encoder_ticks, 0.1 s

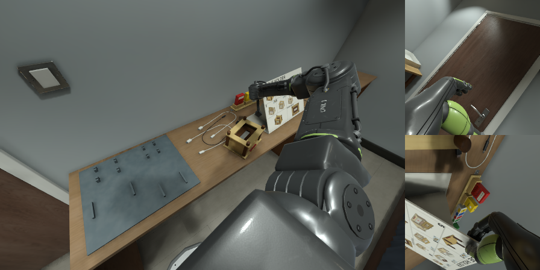R joints -54 108 16 70 31 -43 0, 422 -803 219, -16 -98 -14, 85 -6 -52, 0, tips 14 40 124, 24 53 125, 6 53 125, -10 43 56, -22 42 50. L joints -48 11 74 143 108 -25 32, 254 436 388, 90 -44 0, -42 -85 -33, 96, tips 15 12 123, 21 -106 124, 4 -106 125, -13 -107 122, -28 -104 102. Torso joints 420. Base. Head -40 45. Camera 81 -54 632, 54 -45 -71, -64 -77 0
1429,3280,2227,2847,2397,1564,2043,0,14,40,124,24,53,125,6,53,125,-10,43,56,-22,42,50,1506,2177,2894,3673,3274,1765,2412,96,15,12,123,21,-106,124,4,-106,125,-13,-107,122,-28,-104,102,420,0,0,2048,1592,2564

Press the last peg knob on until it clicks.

1431,3282,2227,2861,2396,1551,2048,0,17,59,116,22,44,121,5,44,120,-10,42,56,-22,42,50,1505,2177,2894,3673,3274,1766,2412,96,15,12,123,21,-106,124,4,-106,125,-13,-107,122,-28,-104,102,420,0,0,2048,1593,2564
